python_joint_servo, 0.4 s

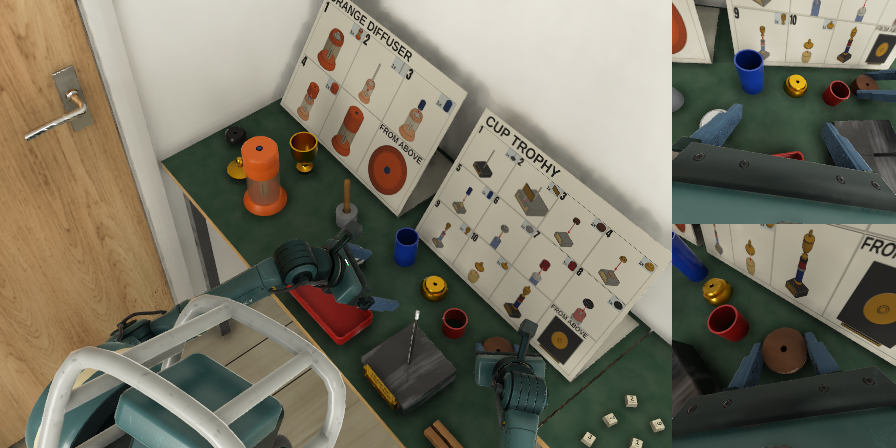R joints 32 15 -29 81 -145 58 -10, 616 -89 780, 58 42 -70, 58 -82 0, 56. L joints 28 29 -28 101 -142 63 2, 577 154 837, 64 -37 -68, -50 -87 0, 110. Torso joints 346. Base. Camera -76 -254 2021, 48 37 -80, 61 -79 0
right.servo_j([0.558, 0.255, -0.510, 1.418, -2.527, 1.013, -0.183])
right.gripper.move(0.056)
left.servo_j([0.489, 0.508, -0.490, 1.759, -2.472, 1.104, 0.034])
left.gripper.move(0.110)
torso.move(0.346)
base.move(0.000, 0.000, 0.000)

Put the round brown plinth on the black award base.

right.servo_j([0.590, 0.281, -0.504, 1.537, -2.512, 1.132, -0.130])
right.gripper.move(0.047)
